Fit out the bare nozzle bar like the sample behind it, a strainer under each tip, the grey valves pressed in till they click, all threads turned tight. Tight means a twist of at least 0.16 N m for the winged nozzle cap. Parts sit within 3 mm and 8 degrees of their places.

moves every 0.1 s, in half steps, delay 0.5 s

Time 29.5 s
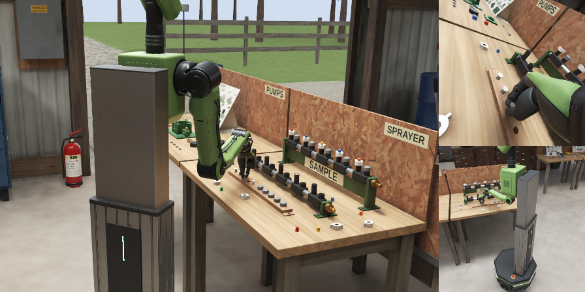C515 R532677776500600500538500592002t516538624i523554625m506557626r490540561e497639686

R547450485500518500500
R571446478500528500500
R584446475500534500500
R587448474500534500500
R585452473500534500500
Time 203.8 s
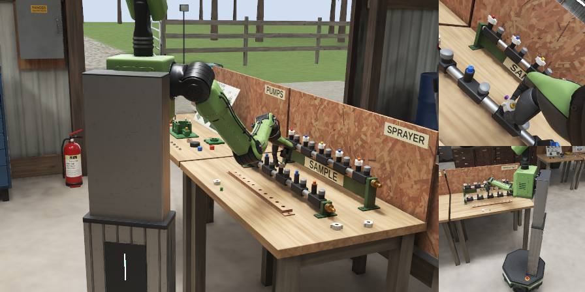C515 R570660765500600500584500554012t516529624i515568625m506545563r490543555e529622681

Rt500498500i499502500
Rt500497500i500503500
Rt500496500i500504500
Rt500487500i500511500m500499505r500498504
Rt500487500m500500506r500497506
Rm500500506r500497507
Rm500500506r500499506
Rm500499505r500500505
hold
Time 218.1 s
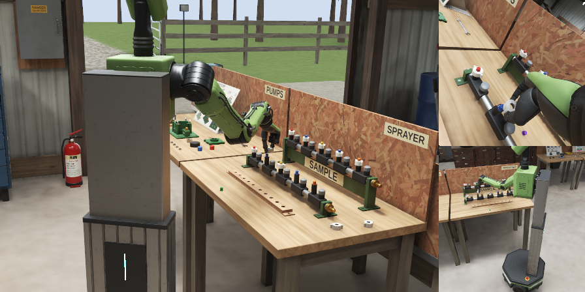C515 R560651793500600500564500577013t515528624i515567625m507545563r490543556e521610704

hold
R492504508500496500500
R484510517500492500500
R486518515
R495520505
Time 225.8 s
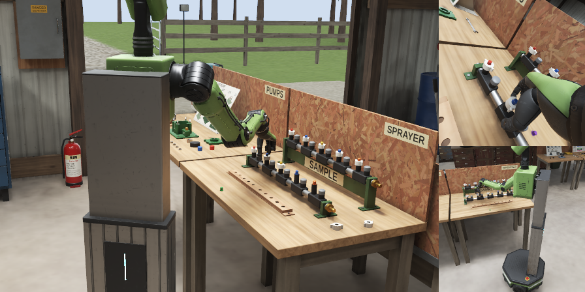C515 R556660792500600501561500579035t515513624i517581626m506544574r490540566e519614702

Ri496498500
Ri496497500
Ri495496500
Ri495495499
R512500486
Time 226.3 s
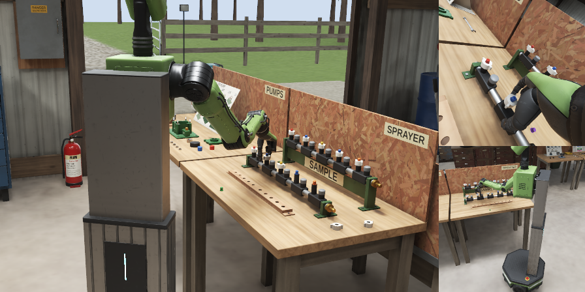C515 R556660791500600501562500578037t515512624i518585626m506544574r490540566e519615701

Ri494494499
R511500488500502500500
R508498500500498500500i494493499
R505494512498496500500i494493499
R504480509i495494499
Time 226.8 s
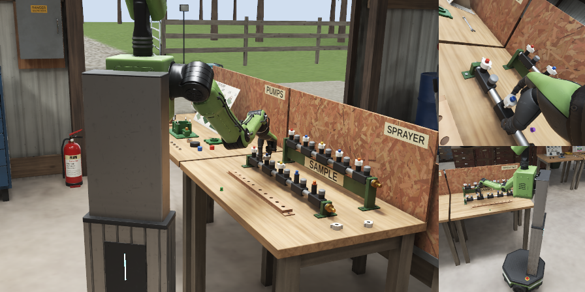C515 R556660791500600501562500578036t515512624i518584625m506544574r490540566e519615701

R504464501500502500500t500503500i499498500
R502452490502506500500t500504500i501501500
R500454482500506500500t500504500
R501470463500510500500t500504500i502502500
R504490451500512500500t500502500i501495500
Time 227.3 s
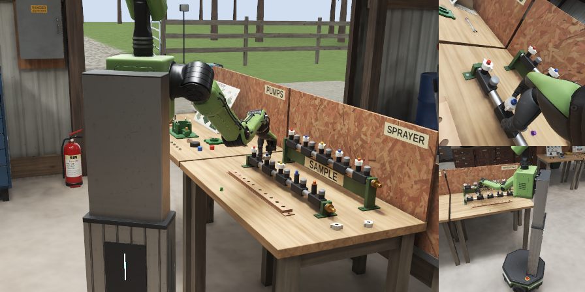C515 R557659793500600500560500580033t515512624i513579625m506544574r490540566e519612703

R503502453500512500500t500502500i501497500
R502504466i500495500
R502502482498504500500t500504500
R501500494t500501500
Rt500503500i500497500
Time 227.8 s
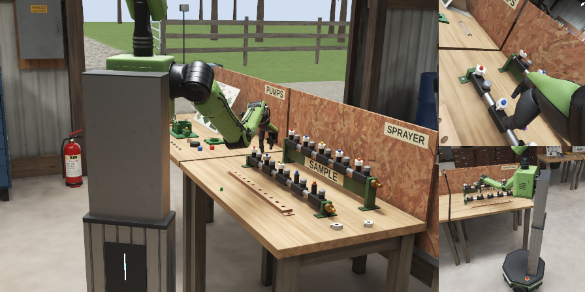C515 R557650786500600501566499575029t515518624i515579625m506544574r490540566e521616698

Rt500499500i500500501
R500500500
Ri500501500 B501500493
B502500480
B503500465
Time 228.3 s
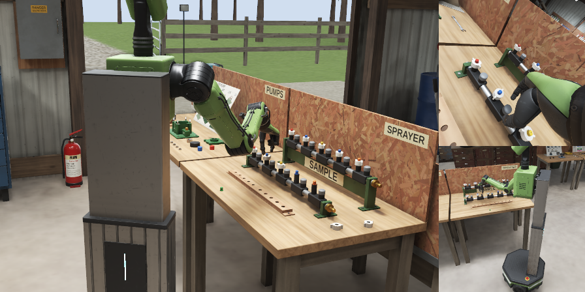C515 R558650782500600500569500573023t515521624i515574625m506544574r490540566e522619694

R502500499 B504500453
R503500497 B505500442
R502500499500502500500 B506500433
B507500427
R500500500 B508499424
B507499423
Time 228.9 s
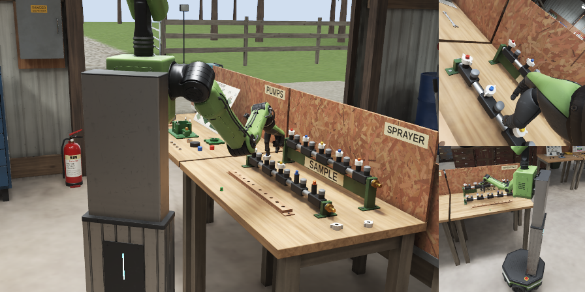C515 R567650774500600500573500568025t515519624i515575625m506544574r490540566e527619688

B507500426
B506500432
B506500439
B504500449
B503500461
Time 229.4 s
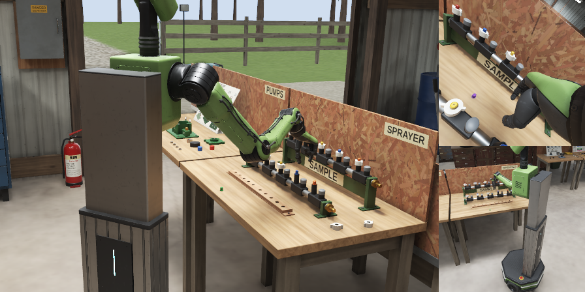C515 R600650741500600500589500546025t515519624i515575625m506544574r490540566e538618667

R498500501 B502500475
hold
R499500504500498500500
hold
R500498500500500500500
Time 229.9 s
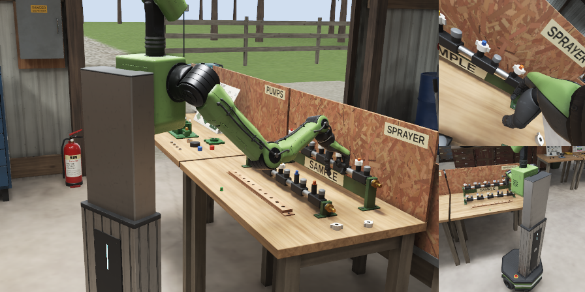C515 R619651706500600500597500526025t515519624i515575625m506544574r490540566e543618649

hold
hold
hold
hold
R506508485500504500500
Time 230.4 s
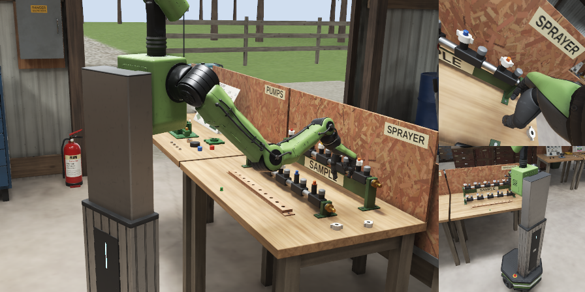C515 R621651702500600500597500523025t515519624i515575625m506544574r490540566e543618648

R512518466500510500500
R522532444500518500500
R530540427500524500500
R533546415500528500500
R534548411500528500500
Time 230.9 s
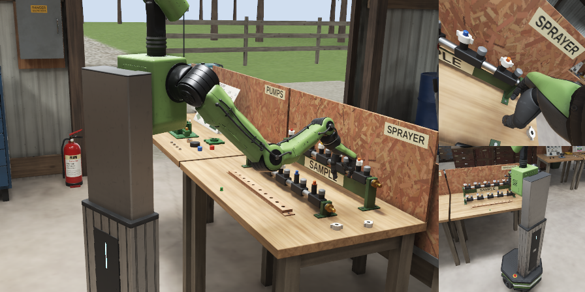C515 R621651700500600500598500522025t515519624i515575625m506544574r490540566e543619647

R534548410500528500500
R534550411500526500500
R531546421500522500500
R525544432500518500500
R515536454
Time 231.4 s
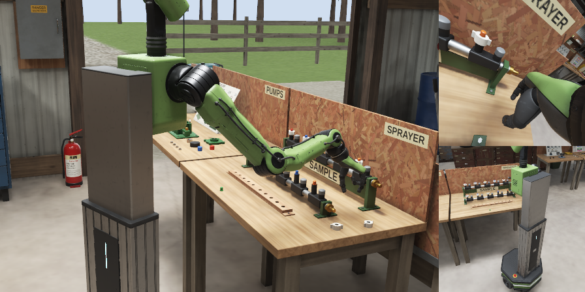C515 R629661682500600500600500501025t515519624i515575625m506544574r490540566e545619637

R509526471500504500500
R503512486
hold
R498500500
hold
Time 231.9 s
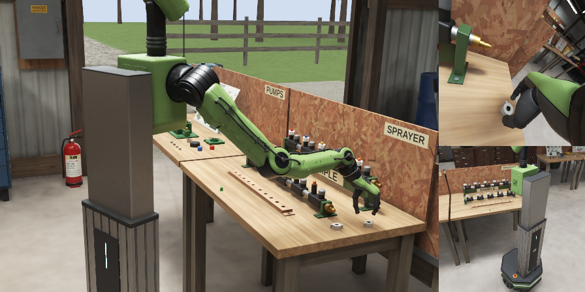C515 R636674663500600500599500483025t515519624i515575625m506544574r490540566e547617631

R500500500500500500500
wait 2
R505504505500496500500
R510512509500494500500
R508520508500494500500
R503524503500494500500
R500520500
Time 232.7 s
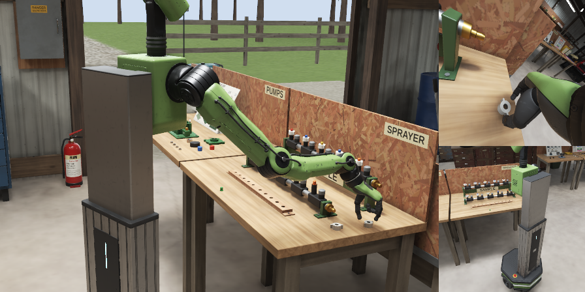C515 R636675662500600500598500483025t515519624i515575625m506544574r490540566e547617630

R500512500500498498500
R502506500500498498500
hold
hold
Rt500504500i500496500
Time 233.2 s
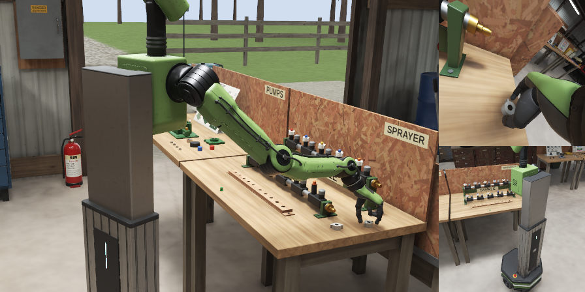C515 R638680663499600500599501487025t515519624i515575625m506544574r490540566e548616634

Rt500505500i500495500
Ri500495500
Rt500504500i500495500
Rt500504500i500495500
Rt500504500i500495500
Rt500499500i500499500
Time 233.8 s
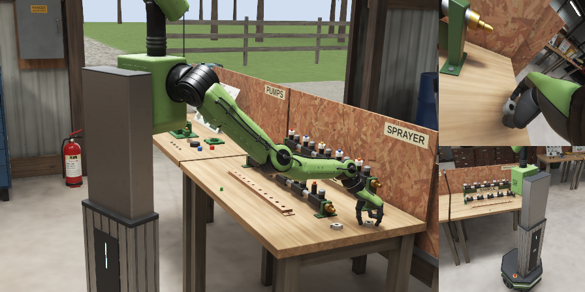C515 R638681663500600500599500488022t515521624i515573625m506544574r490540566e549616634

Rt500504499i500495499
Rt501508498i501491498m500500497r500501498
Rt501512497i501489497r500500497
Rm500500497r500500497
Rt500512497i501489497m500500497r500500497
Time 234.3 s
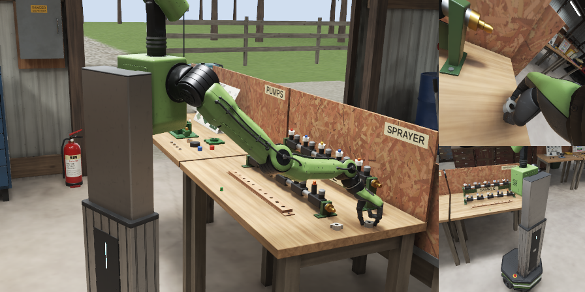C515 R638681663500600500599500488015t515526625i515568626m506544574r490540566e548616634

Rm500500497r500500497
Rm500500497r500500497
Rt502511497m500500497r500501497
R498496501
R497482503500502500500t502511498m500500497r500501498
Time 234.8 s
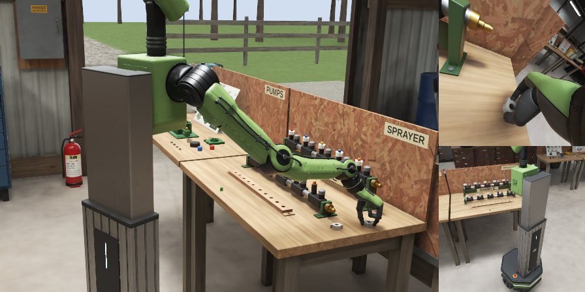C515 R638681663500600500599500488013t515527624i515566625m506544571r490540563e548616634

R492464506500506500500
R479446520500504500500m500501497r500501498
R459438535500498500500
R444440552500490500500
R434448562500484502500
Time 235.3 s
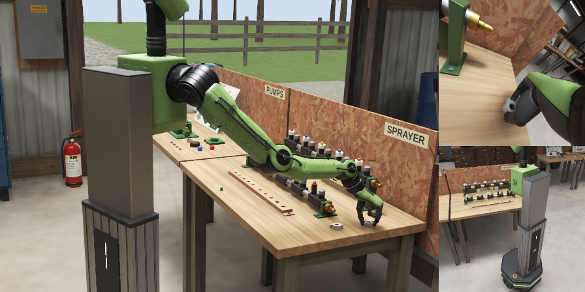C515 R638680663500600500599500488013t515527624i515566625m506544566r490541558e548616633

R431456566500480502500
R428460567500476502500
R428458569500474502500
R428458569500472502500
R429460571500470500500
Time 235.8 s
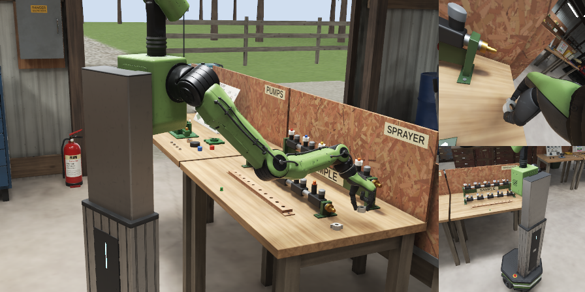C515 R629666671501600500600499490013t515527624i515566625m506545563r490542556e543621630

R430462569500468500500
R433470564500470500500t500512497r500501500
R442482554500474502500
R460500538500480502500
R475510525500488500500
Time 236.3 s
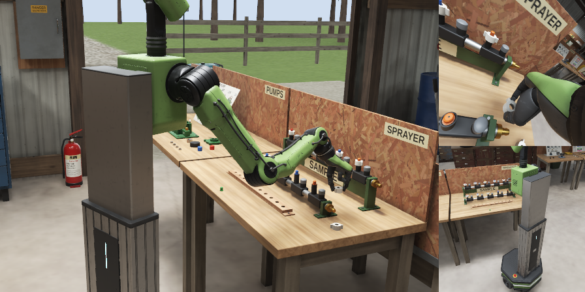C515 R611655688500600500599500513013t515527624i515566625m506545563r490542556e535627634

R489512512502494500500
hold
hold
hold
hold
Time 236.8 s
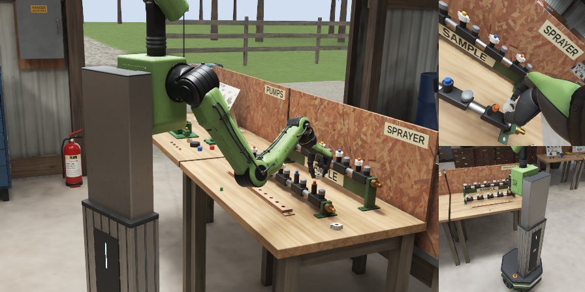C515 R597650701500600499594500535013t514527624i515566625m506545563r490543556e529630640

R499504514500494500500
R498510526500490500500
R499516522500492500500
R498522508
R500522500500498500500
R499522498
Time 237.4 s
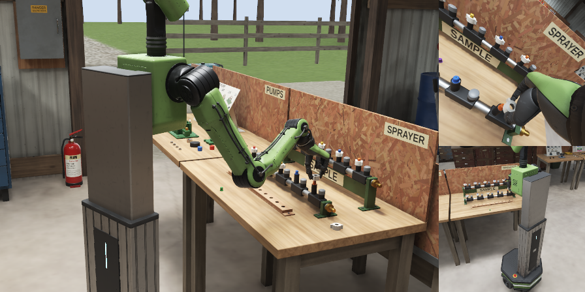C515 R596651702500600500593500537013t514527624i515566625m506545563r490543556e528630641

R500518500
R500516502
R500514502
R500512500500498500500
hold
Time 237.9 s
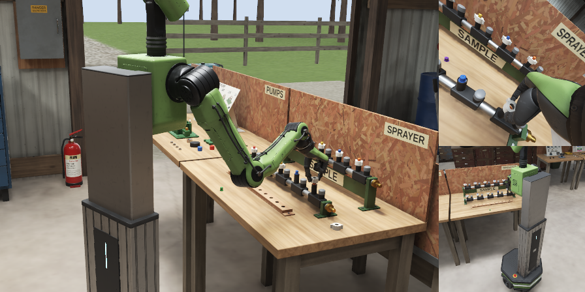C515 R596656706500600500591500542013t514527624i515566625m506545563r490543556e527631643

hold
Rt502508498i501491498
Rt501503499i501497499
Rt500499500i500501500
Rt500498500i500502500
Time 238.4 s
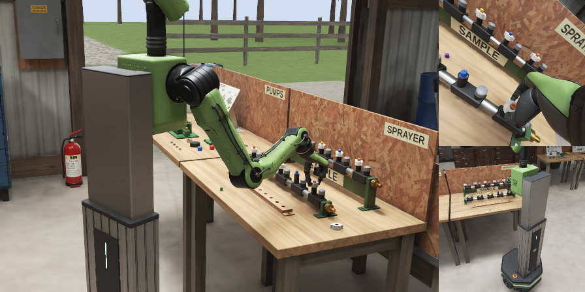C515 R596660705500600500591500543013t514527624i515566625m506545563r490543556e526632642

Rt500497500i500503500
Rt500496500i500504500
Rt501489500i500511500m500499505r500498504
Rt501489500i500511500m500499506r500499505
Rm500500507r500499505
Rt501496500m500500506r500499505
Rm500500505r500499504
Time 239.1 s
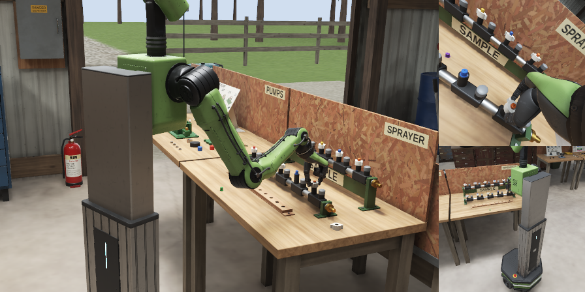C515 R596660706500600500590500543018t513524624i515569625m506545563r490543556e526632642

Rr500499504
Rm500500502
hold
hold
R493496486500504500500
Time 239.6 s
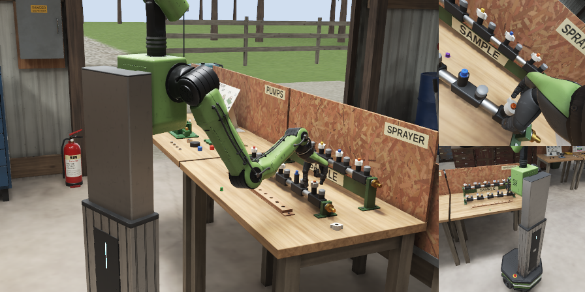C515 R596660706500600500590500543034t515513624i515581625m506544572r490541563e526632642

R488494474500506500500
R483496467500506500500
R481498469500506500500
R477500474
R474500481
R470500489500498500500
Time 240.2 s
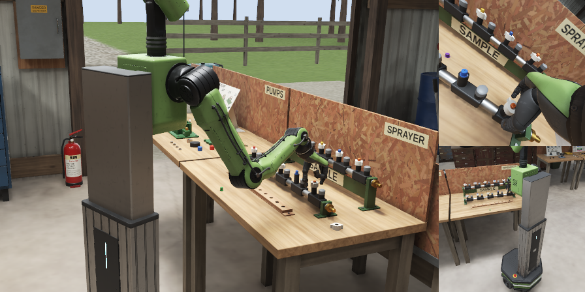C515 R595659704500600500591500541035t515512624i515581625m506544574r490541566e526632640

R466500496500494500500
R465500508500490500500i502496500
R471500520500488502500i502497500
R482500533500486502500
R493502537500488500500
